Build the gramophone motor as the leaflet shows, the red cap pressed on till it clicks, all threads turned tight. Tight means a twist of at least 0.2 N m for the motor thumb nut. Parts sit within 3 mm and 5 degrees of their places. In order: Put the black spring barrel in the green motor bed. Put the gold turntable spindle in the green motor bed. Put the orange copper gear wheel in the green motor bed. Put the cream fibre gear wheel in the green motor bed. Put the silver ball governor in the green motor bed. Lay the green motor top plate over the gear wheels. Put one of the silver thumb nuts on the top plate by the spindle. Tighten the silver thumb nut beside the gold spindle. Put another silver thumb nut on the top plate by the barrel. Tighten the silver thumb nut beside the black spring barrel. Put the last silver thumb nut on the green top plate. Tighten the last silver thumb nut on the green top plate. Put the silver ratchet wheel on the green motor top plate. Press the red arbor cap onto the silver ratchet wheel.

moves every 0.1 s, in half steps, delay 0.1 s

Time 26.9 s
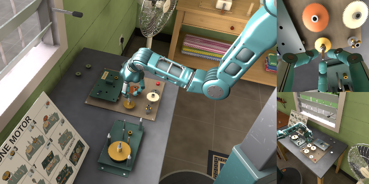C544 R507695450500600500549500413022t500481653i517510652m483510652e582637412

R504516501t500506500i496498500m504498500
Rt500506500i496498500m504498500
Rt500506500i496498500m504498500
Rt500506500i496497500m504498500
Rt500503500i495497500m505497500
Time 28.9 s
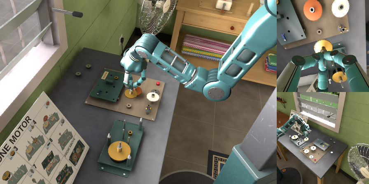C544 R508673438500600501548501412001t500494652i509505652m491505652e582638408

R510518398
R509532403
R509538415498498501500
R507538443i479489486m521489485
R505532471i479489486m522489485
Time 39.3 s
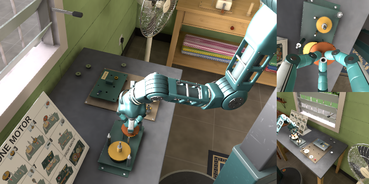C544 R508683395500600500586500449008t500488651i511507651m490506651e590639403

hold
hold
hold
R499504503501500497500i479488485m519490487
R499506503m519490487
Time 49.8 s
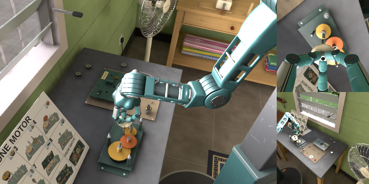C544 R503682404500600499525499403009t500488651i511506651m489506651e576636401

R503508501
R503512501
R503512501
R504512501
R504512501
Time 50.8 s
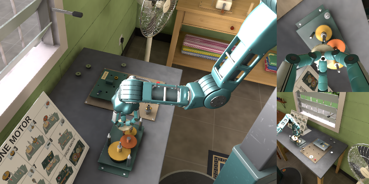C544 R503688404502600501525500403009t500488651i511506651m489506651e575636400

R504512501
R503512501
R503512501
R503510501
R503510501i483491489m515492491
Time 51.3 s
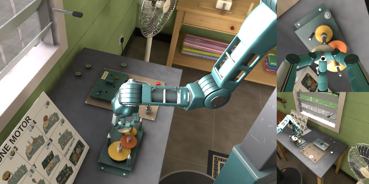C544 R503691404502600501525500403009t500488651i511506651m489506651e575636400

R504512501
R504512501
R504512501
R503512501
R503512501
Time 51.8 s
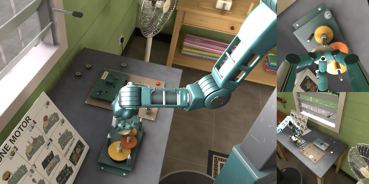C544 R503694404502600501525500403009t500487651i511506651m489506651e575636400

R503512501
R504510501
R504510501
R504512501
R503512501
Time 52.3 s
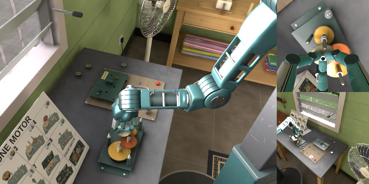C544 R503697404502600501525500403009t500487651i511506651m489506651e575636400

R503512501
R503512501
R503510501
R504506501
Rt500510495i483492489m515493491
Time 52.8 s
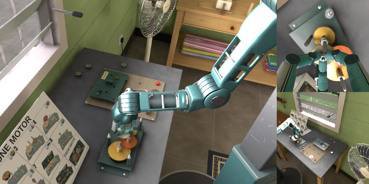C544 R503700404502600501525501403009t500488651i511506651m489506651e575636400

Ri483492489m515493491
Ri483492490m515493491
Rt500508496i487494492m512494493
R503502501t500503499i495498498m504498498
R503500501t500499500i501500500m499500500
Rt500499500m499501500
Rt500498500i501501500m499501500
Rt500498500i501501500m498501500
Rt500498500i502501500
R505498503t500498500
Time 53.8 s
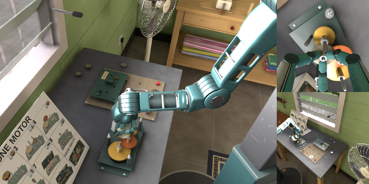C544 R503700404502600501525501403015t500484651i514508651m486508651e575636400

R505480503
R508458506500502500500t500498500i501501500m499501500
R514436519500508500500t500498501i502501501m498501501
R524428534500516500500t500497501i502501501m497502501
R535442552500526500500i502501501
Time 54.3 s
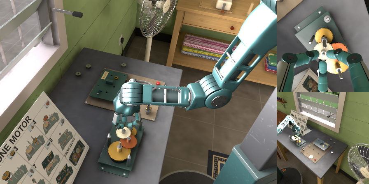C544 R504689407501600501521501402019t500482652i516509652m485509651e576636401

R545464563500534500500
R549486568500538500500
R547502567500538500500
R546510565500538500500
R545512563500538500500
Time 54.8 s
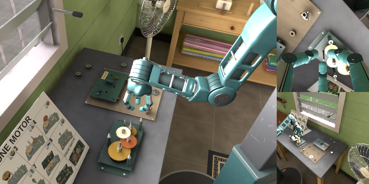C544 R515683423501600500489500401023t500480652i517510652m483510652e582638405

R545518563500538500500
R543524562501538502500
R540536559502536499500
R535548552502530499500
R524548534500520500500
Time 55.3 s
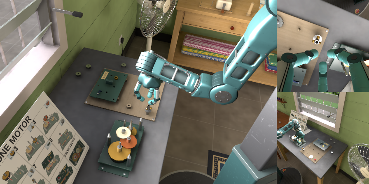C544 R526690439500600500456500410023t500480652i517510652m483510652e586638408

R514540517500510500500
R506522506
hold
hold
hold
R504516501
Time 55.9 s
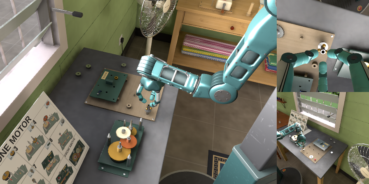C544 R529696442500600500450500414023t500480652i517510652m483510652e587638409

R504530501t500502500i498499500m502499500
R504534501t500504500i496498500m503498500
R503528501t500504500
R503518501t500504500i496498500m504498500
Rt500504500i496498500m504498500
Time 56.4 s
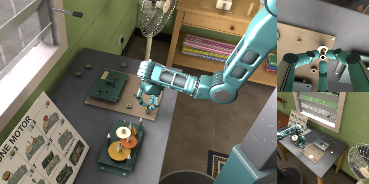C544 R529703442500600500450500414017t500483652i514508652m485509652e587638409

Rt500504500i496498500
Rt500504500i496498500m504498500
Rt500502499i497498498m502499499
Rt500507496i490494493m510494494
Rt500512493i483490489m516491490
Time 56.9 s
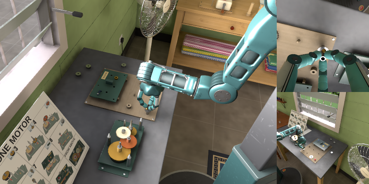C544 R529703442500600500450500414009t500487653i511506653m488507653e586638409

Rt500514492i482490488m518490488
R503498501t500513493m517490489
R504488501t500508496i488493493m511493493
R504478501
R503476501
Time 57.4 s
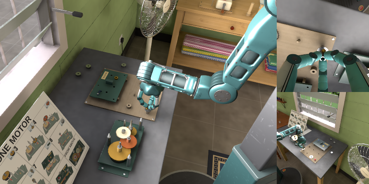C544 R529702442500600500450500414007t500488651i510506652m490506651e587638409

R503480501
R503488501
hold
hold
hold
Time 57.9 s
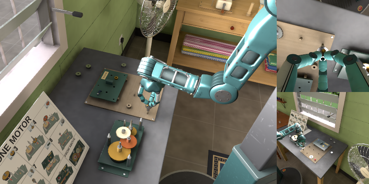C544 R529698442500600500450500414007t500488652i510506652m490506651e587638409

B504500500
B517500500
B532500500
R499504511 B541500501
B539500501
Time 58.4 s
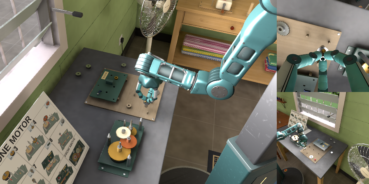C544 R526697449500600501450500414007t500488652i510506652m490506651e584638415

B529500500
hold
hold
R505494475504500501500
hold
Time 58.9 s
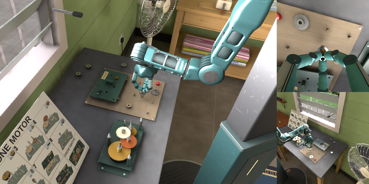C544 R523698462499600499450499414007t500488652i510506652m490506651e578638426

hold
hold
R501502504
hold
hold
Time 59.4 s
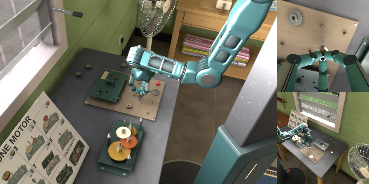C544 R519698458501600501450501413007t500488652i510506652m490506651e578638426

hold
R508484506498496501500
R497468490498490501500
R487462464500482500500
R479462442502472499500
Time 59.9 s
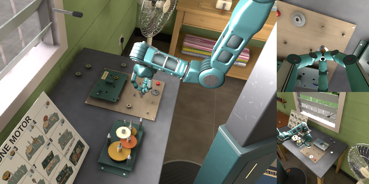C544 R521693458500600499454499411007t500488652i510506652m490506651e580638425

R476466430502466499500
R475474428500466500500t500510495i488492493m512492493
R474482431500466500500t500511494i486491491m514491491
R475486435500464500500t500512493i484490490m516490490
R477486436498464501500t500511494i486491491m514491491
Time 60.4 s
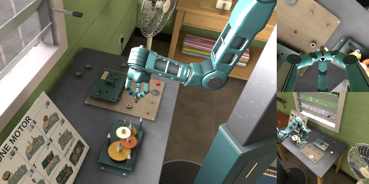C544 R514686441500600501484501401007t500488651i510506652m490506651e579638422

R481484439498466501500t500508496i489493493m511493493
R484484442498466501500i489493493m511493493
R485486446498466501500i489493493m511493493
R485490446498468501500i489493493m511493493
R483496447498470501500
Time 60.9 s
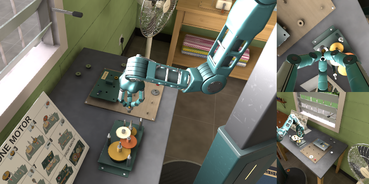C544 R506682422501600501519501402007t500488651i510506652m490506651e577638419

R484504455498478501500
R490508468498486501500
R497508484
hold
R506500505
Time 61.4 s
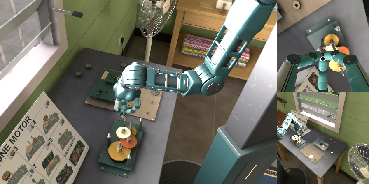C544 R503683414501600501531500405007t500488651i510506652m490506651e575638417

hold
hold
hold
R501502497500498500500
hold
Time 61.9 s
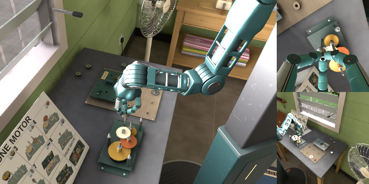C544 R503683415500600500530500405007t500488651i510506652m490506651e575638417

hold
hold
R503502503
R502504508496502501500
R502506508
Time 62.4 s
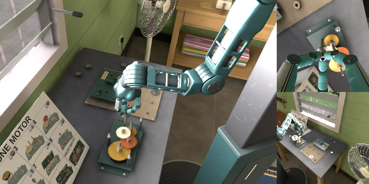C544 R503683415500600500531500405007t500488651i510506652m490506651e575638417

R502510506498502501500
R503512503
R503512501
R504512501
R503512501
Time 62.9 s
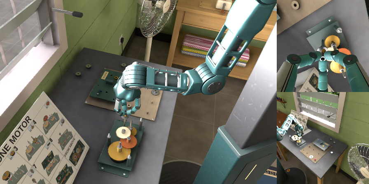C544 R503686416500600498530498405007t500488651i510506652m490506651e576638418

R503512501
R503512501
R504512501i489492493m511493493
R503512501i489492493m511493493
R503512501i489492493m511493493
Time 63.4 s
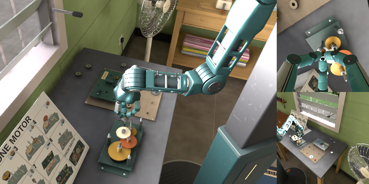C544 R503689416500600498530498405007t500488651i510506652m490506651e576638418

R503512501i489492493m511493493
R503512501i489492493m511493493
R503512501i489492493m511493493
R503512501i489492493m511493493
R504512501i489492493m511493493
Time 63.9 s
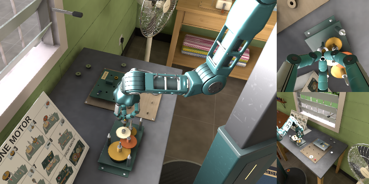C544 R503692416500600498530498405007t500488651i510506652m490506651e577638418

R504512501501500502500i489492493m511493493
R503512501i489492493m511493493
R503512501i489492493m511493493
R503512501t500509495i489492493m511493493
R503512501i489492493m511493493
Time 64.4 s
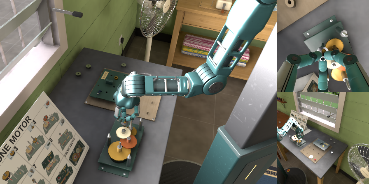C544 R503695416500600498530499405007t500488651i510506652m490506651e577638418

R503512501i489492493m511493493
R503512501i489492493m511493493
R503512501i489492493m511493493
R503512501i489492493m511493493
R503512501i489492493m511493493
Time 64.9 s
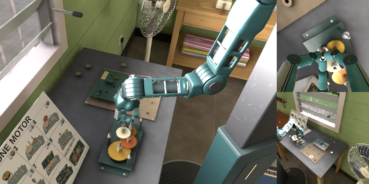C544 R503698416500600498530499405007t500488651i510506652m490506651e577638418

R503512501i489492493m511493493
R503512501i489492493m511493493
R503510501i489492494
Ri489492494
Rt500510495i487491492m512492492
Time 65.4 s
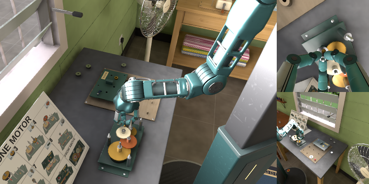C544 R503700416500600498530499405007t500488651i510506652m490506651e577638418

Rt500512494i486490491m514491491
Rt500513493i484489489m516490490
Rt500507497i492494495m508495495
R503500503t500499500i500500501m500500501
Ri501501500m499501500
Rt500498500i501501500m499501500
Rt500498500i502501499m499501499
Rt500497500i502501500m498501500
Ri502501500m498501500
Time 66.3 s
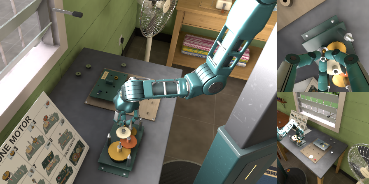C544 R503700416500600498530499405012t500486652i512507652m488507652e577638418

R503498501i503502500
R502482506t500498500m498501500
R499466517500498500500t500497500i503502500m497502500
R493462544500494500500t500491501i507504501m492505501
R484468570500492500500t500491501
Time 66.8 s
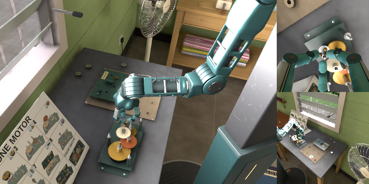C544 R503696417499600498531499405019t500482652i516509652m485509652e577638419

R477484591500488500500i505503500
R474498603502484499500
R473506605503482501500m499501500
R475510605503482501500
R475510605503480501500
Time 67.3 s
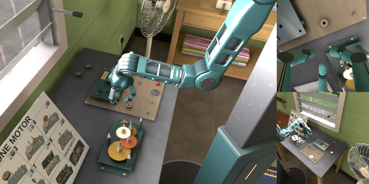C544 R496693441500600499542499409035t500474653i522513652m478513653e574637423

R473510605503478501500
R473510605503476501500
R475512605501474502500
R477514600501474502500
R478516591503476501500
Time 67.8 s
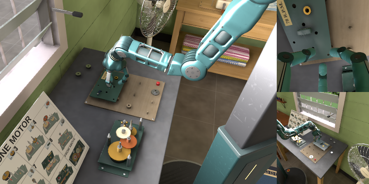C544 R488695469500600499560499420035t500474653i522513652m477513653e564634433

R485518566503480501500
R493518538501488502500
R501512516
hold
hold
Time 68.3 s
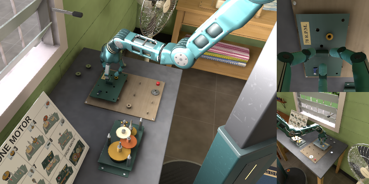C544 R484700484500600500571500430036t500473653i522513652m477513653e557630441

R504500499
R502502499
R502510499500498500500
R503520497
R505528496
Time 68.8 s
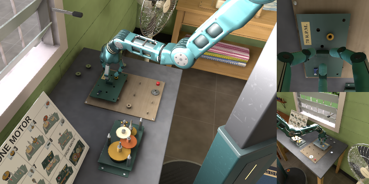C544 R484700484500600500572500430036t500473653i522513652m477513653e557630441

R506530498t500503500i498499500m503498500
R504526501t500505500i496498500m505497500
R504520501t500505500
Rt500505500i496498500m505497500
Rt500505500i496498500m500500499
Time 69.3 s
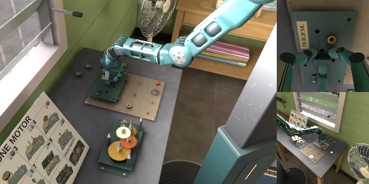C544 R483708484500600500572500430028t500478653i519511652m480511653e555629442

Rt500505500i496498500m500500499
R507500502t500505500i496498500
Rt500505500i496498500
Rt500505500i496497500
Rt500505500i496497500
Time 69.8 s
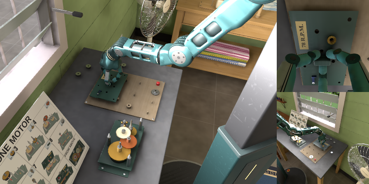C544 R484708484500600500572500430019t500485653i514508653m480511653e555629442

Rt500505500i495497500
Rt500500499i495497500
Ri495497500
Ri495497500
Rt500505498i494496496m506497497
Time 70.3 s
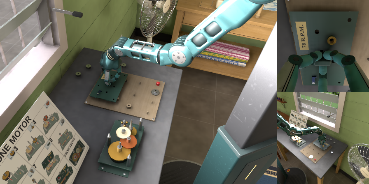C544 R484708484500600500572500430013t500489652i509505653m480512653e555629442

Rt500514494i483490488m517490492
Rt500520489i475486480m526485485
Ri477487481m526485484
Rt500513493i481489486m521488488
Rm520488489
R504494501
R504476501
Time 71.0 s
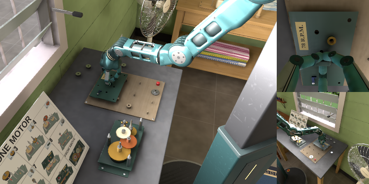C544 R484708484500600500572500430007t500493651i506503652m481511652e555629442

R505454496
R508434481500502500500t500515491i479488483m523486486
R514420458500504500500t500517489i476486480m526485483
R520428431500506500500t500519487i474485477m528484481
R527444412500506500500i474485478
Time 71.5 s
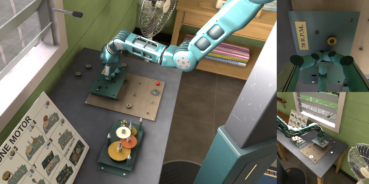C544 R484696479500600501571501430007t500493651i506503652m481511652e560632438

R529462400497506499500t500519488
R528470397497506499500
R527476395
R527476395
R529476394
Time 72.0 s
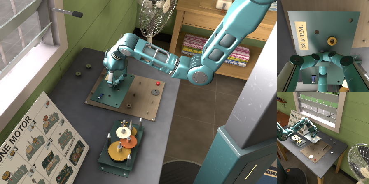C544 R491685453499600501567501426006t500494650i505503651m481511652e571637427

R529476394
R527476395
R527478393497498499500
R529480392497494499500
R529486394500492500500
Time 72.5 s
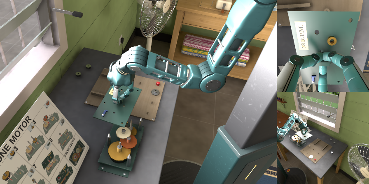C544 R497678425500600501568501426006t500494650i505503651m481511652e577638420

R525504408500494500500
R522522424497494499500
R514534451
R508534479
R505522496
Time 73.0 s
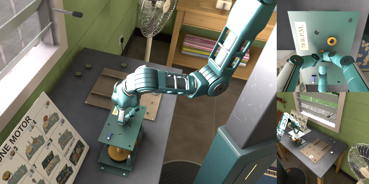C544 R503682402500600501572501430006t500494650i505503651m481511652e579638417

hold
hold
hold
hold
hold
R503500501496498501500
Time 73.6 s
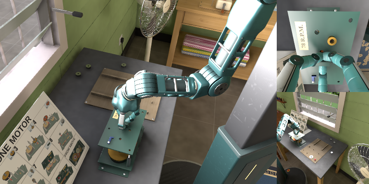C544 R503684402500600500572500430006t500494650i505503651m481511652e580638417

R503502501492498502500
R504506501492498502500
R505508503
R505510503
R504510501
